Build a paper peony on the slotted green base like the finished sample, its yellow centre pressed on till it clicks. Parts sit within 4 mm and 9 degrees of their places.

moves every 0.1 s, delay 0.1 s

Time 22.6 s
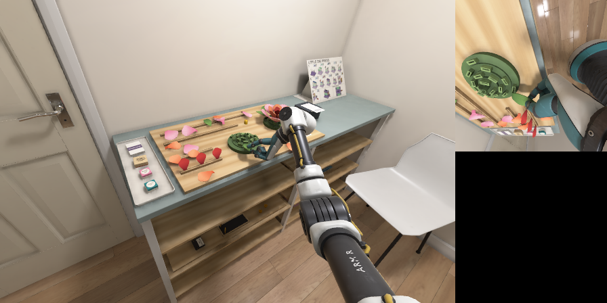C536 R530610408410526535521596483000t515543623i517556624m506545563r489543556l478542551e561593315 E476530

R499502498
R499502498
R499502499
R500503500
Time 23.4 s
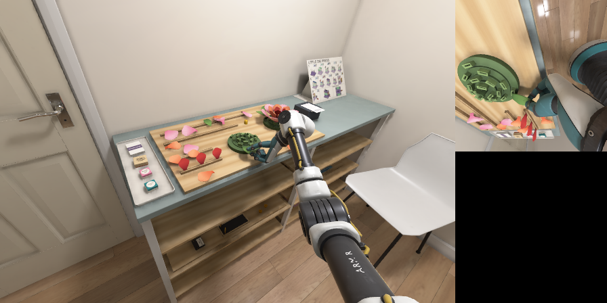C536 R530613408410526535521596483000t515543624i517556624m506545563r489543556l478542551e561594315 E476530

R499498499
hold
hold
R500499498t500503499i500497499
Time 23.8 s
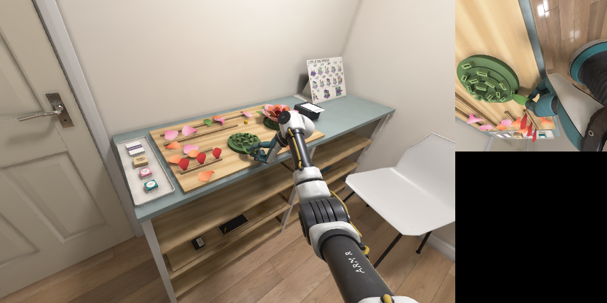C536 R530613408410526535521596483000t515543624i517556624m506545563r489543556l478542551e561594315 E476530

Rt500499500i500499500
R500499498t500498500i500502500
Rt500496500i500504500
Rt500496500i500505500
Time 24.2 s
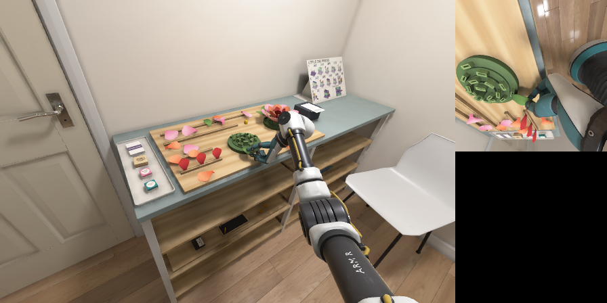C536 R530614408410526535521596483000t515541624i516557624m506545563r489543556l478542551e561594315 E476530

Rt500493500m500500502r500499502l500499501
Rt500493500i499501500m500500504r500499504l501498503
R505497496i499500501m500499504l501498506
R515496493i499500501m500499507r500499506l500500504
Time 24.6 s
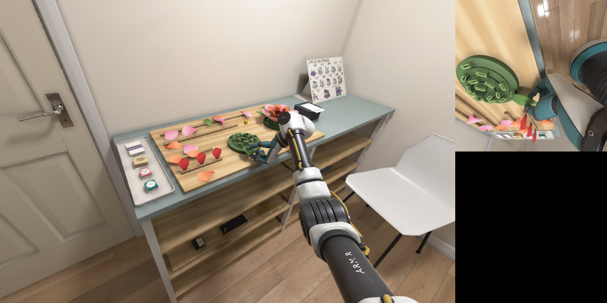C536 R530614408410526535521596483004t515534624i516562625m507544566r490541559l478540553e562594315 E476530

R522486491501499500500t500486500i499513500m500500505l500500502
R523468491503497499500t500482501i500517500m500501504r500499505l500500502
R522459495509493495500m500500502r500500502
R521464499516486491500i500507500m500500502r500500502
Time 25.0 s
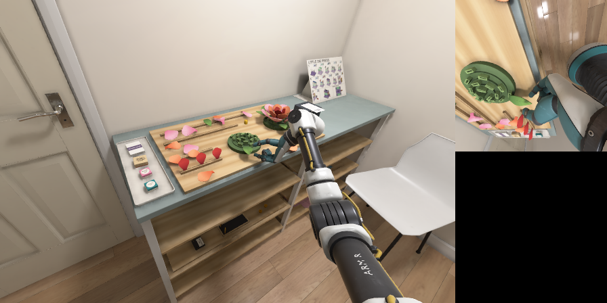C536 R538606406409526534522597486026t515519624i515576625m507544572r490540565l478540557e569591314 E476530

R521474502520482489500t500497500m500500502l501500501
R521478504522480488500
R520481503521482488500
R517483502519484489500l500499501
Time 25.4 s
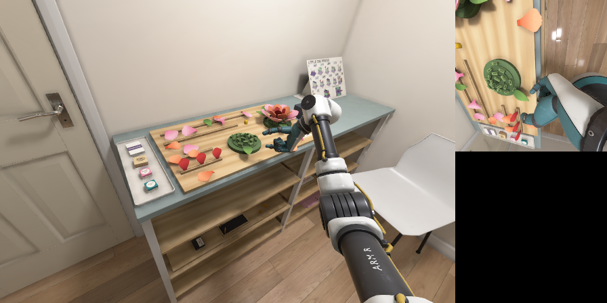C536 R547596407407533519536591520033t515514625i515579625m507544574r490540566l478540558e572586315 E476530

R511487501514488492500
R505493500507494496500
hold
hold
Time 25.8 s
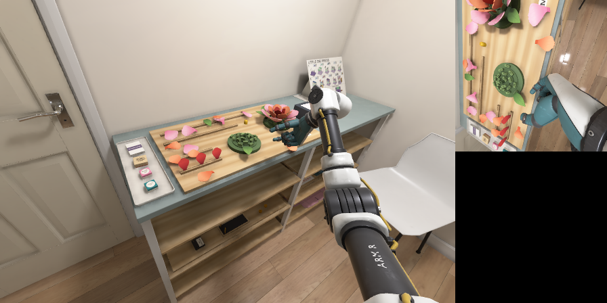C536 R552593407409539511540583540033t515514625i515579625m507544574r490540566l478539559e573584316 E476530

hold
hold
B502496503
B506489508
B510481513
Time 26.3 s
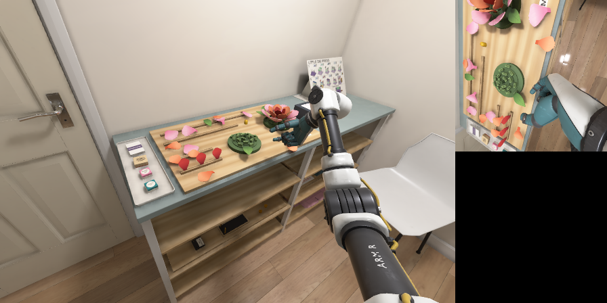C536 R552592408409539512540582540033t515514625i515579625m507544574r490540566l478539559e573585318 E476530

B514473518
B518466524
B522460528
B525455532
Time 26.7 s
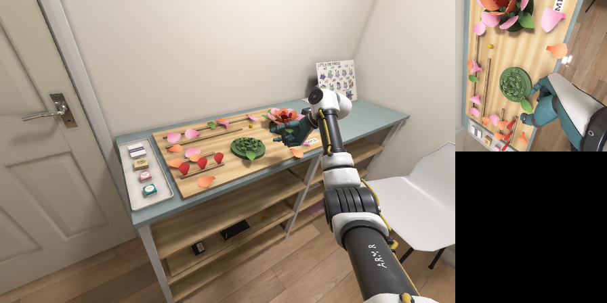C536 R552593408409539512540583539033t515514625i515579625m507544574r490540566l478539559e573584320 E476530

B527450535
B530446539
B532443541
B533441542
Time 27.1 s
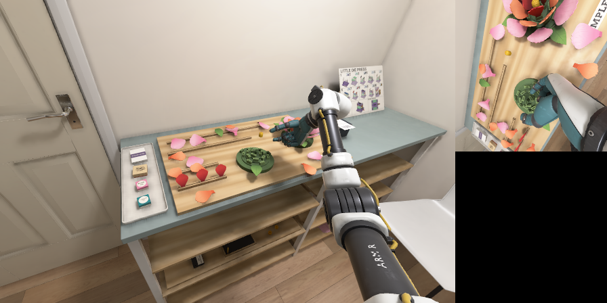C536 R552593408409539512540583539033t515514625i515579625m507544574r490540566l478539559e573584320 E476530

B533440543
B533440543
R499497497 B533441542
B532444540
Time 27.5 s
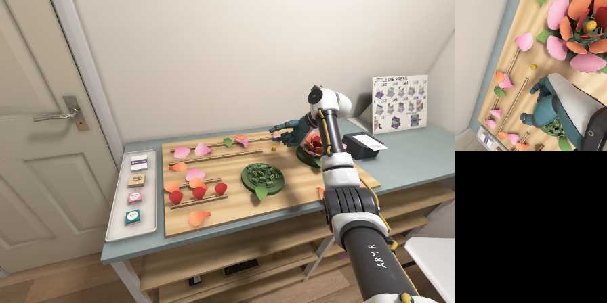C536 R551593407409539512540583539033t515514625i515579625m507544574r490540566l478539559e573585320 E476530

B530446538
B527450535
B524456532
B521461528
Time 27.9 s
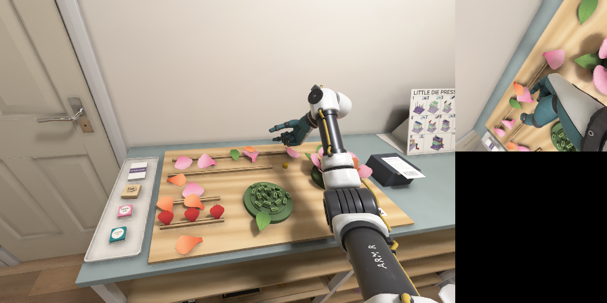C536 R551593407409539512540583539033t515514625i515579625m507544574r490540566l478539559e573585318 E476530

B517467523
B514474518
B510481513
B506489508
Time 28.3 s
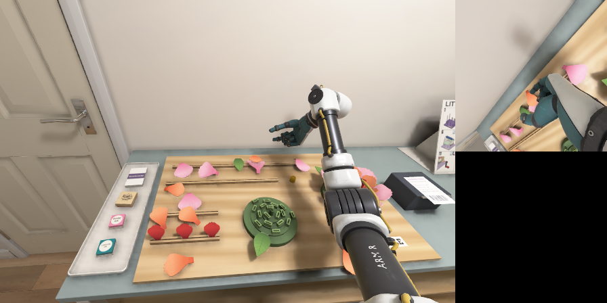C536 R551593407409539512540583539033t515514625i515579625m507544574r490540566l478539559e572585316 E476530

hold
hold
hold
hold
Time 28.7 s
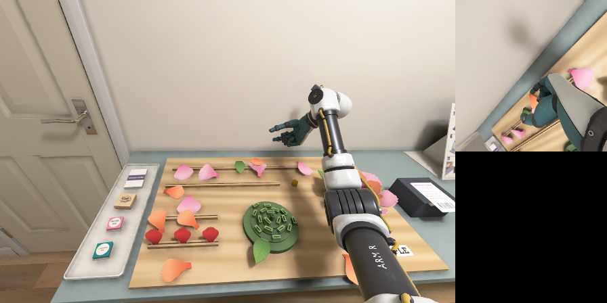C536 R551592407409539512540583540033t515514625i515579625m507544574r490540566l478539559e573585315 E476530

hold
hold
hold
hold
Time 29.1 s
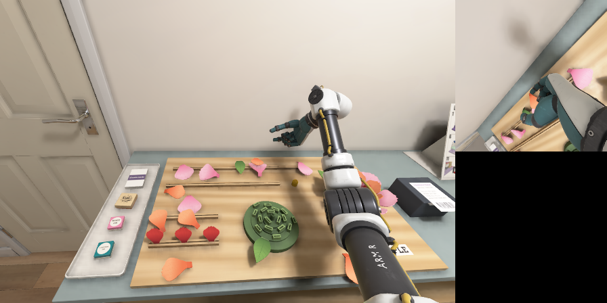C536 R552593407409539512540583539033t515514625i515579625m507544574r490540566l478539559e573585316 E476530

hold
hold
hold
R510500496505494494500
R520501493510488488500
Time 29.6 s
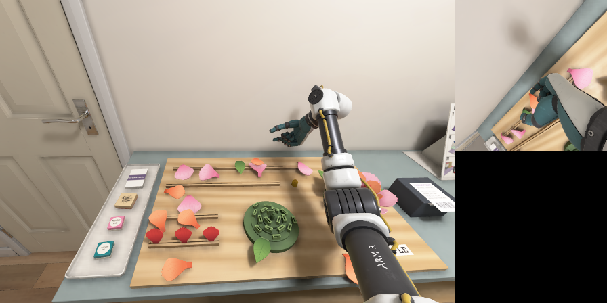C536 R553593407409541510541581542033t515514625i515579625m507544574r490540566l478539559e573585315 E476530

R529502491514483484500
R532503491515481482500
R533503491516480480500
R533504491516479479500
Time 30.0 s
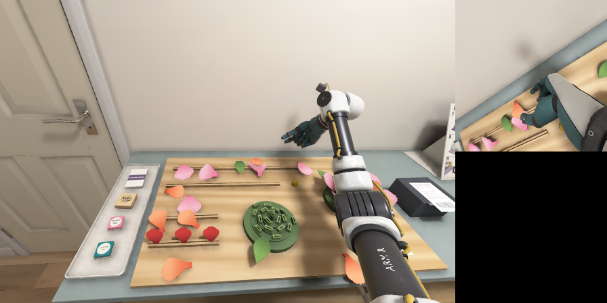C536 R566596404421561499544559568033t515514625i515579625m507544574r490540566l478539559e580585313 E476530

R533503492515479479500
R533503492514479479500
R532502492513478479500
R532502493513478479500
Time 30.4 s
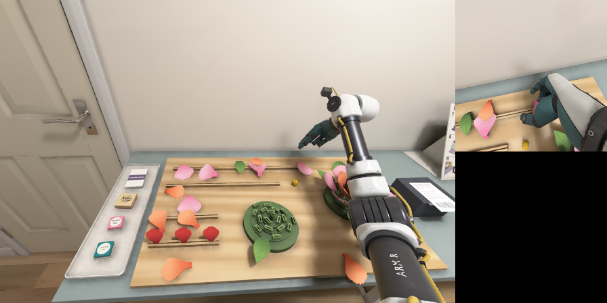C536 R581599401444583492533531589033t515514625i515579625m507544574r490540566l478539559e586584309 E476530

R532503494512478479500
R532503494511479478500
R531503495511479478500
R531502495511478478500
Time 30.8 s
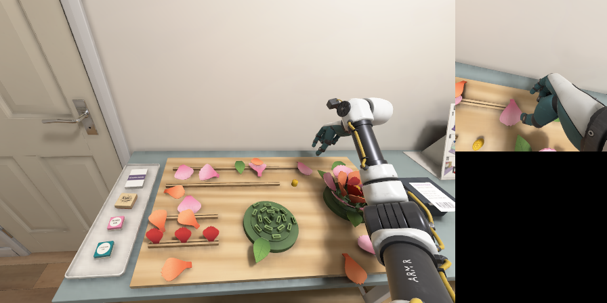C536 R595601399474596494510509599033t515514625i515579625m507544574r490540566l478539559e593584304 E476530

R531502496510478477500
R530503497509479477500
R530505497508478477500
R530507498507479477500
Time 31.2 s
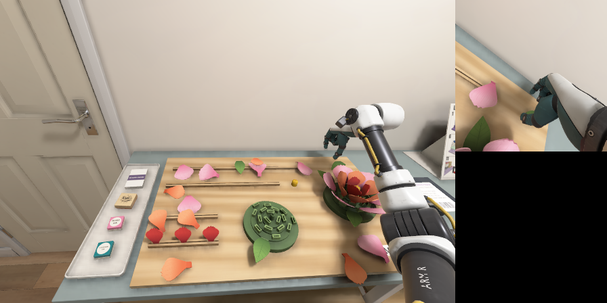C536 R609603399506600504480497598033t515514625i515579625m507544574r490540566l478539559e599582299 E476530

R529511498507480477500
R525516498506482480500
R516520498504488487500
R506521498
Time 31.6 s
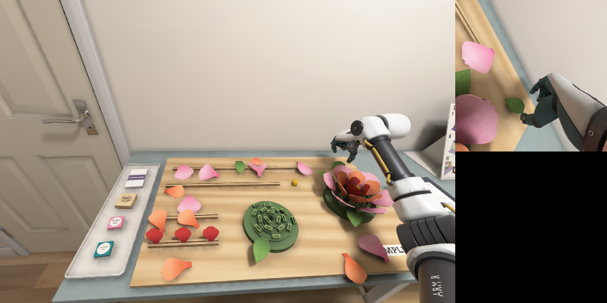C536 R620610400530594516456499590033t515514625i515580625m507544574r490540566l478539559e603582294 E476530

R500514498
R499504498500500500500
R499498498
hold
hold
